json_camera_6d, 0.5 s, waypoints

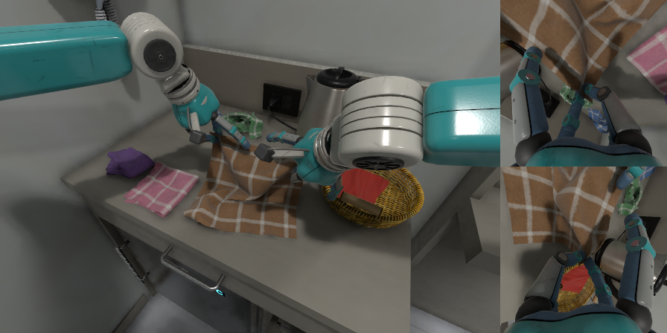R 92 1 429, -12 18 98, 68 -70 21, 0, tips 0 -6 123, 75 0 122, 0 8 123, -75 0 122. L -72 -66 504, 29 46 84, -48 83 -29, 0, tips 0 7 125, 76 0 121, 0 -5 127, -75 0 122. Base. Head 13 41. Camera 531, 0 -75 -66
{"right": {"position": [0.092, 0.001, 0.429], "rotation": [-0.718, -0.695, 0.033, 0.685, -0.697, 0.212], "gripper": 0.000, "thumb": [0.000, -0.006, 0.123], "index": [0.075, 0.000, 0.122], "middle": [0.000, 0.008, 0.123], "ring": [-0.075, 0.000, 0.122]}, "left": {"position": [-0.072, -0.066, 0.504], "rotation": [0.829, 0.312, -0.464, -0.475, 0.831, -0.290], "gripper": 0.000, "thumb": [0.000, 0.007, 0.125], "index": [0.076, 0.000, 0.121], "middle": [0.000, -0.005, 0.127], "ring": [-0.075, 0.000, 0.122]}, "base": [0.000, 0.000, 0.000], "head": [0.218, 0.721]}

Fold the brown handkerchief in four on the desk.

{"right": {"position": [0.092, -0.001, 0.434], "rotation": [-0.658, -0.747, 0.091, 0.753, -0.649, 0.111], "gripper": 0.000, "thumb": [0.000, 0.003, 0.118], "index": [0.075, 0.000, 0.122], "middle": [0.000, -0.005, 0.116], "ring": [-0.076, 0.000, 0.121]}, "left": {"position": [-0.059, -0.080, 0.523], "rotation": [0.757, 0.376, -0.534, -0.547, 0.812, -0.203], "gripper": 0.000, "thumb": [0.000, -0.015, 0.110], "index": [0.075, 0.000, 0.122], "middle": [0.000, 0.029, 0.105], "ring": [-0.076, 0.000, 0.122]}, "base": [0.000, 0.000, 0.000], "head": [0.221, 0.722]}
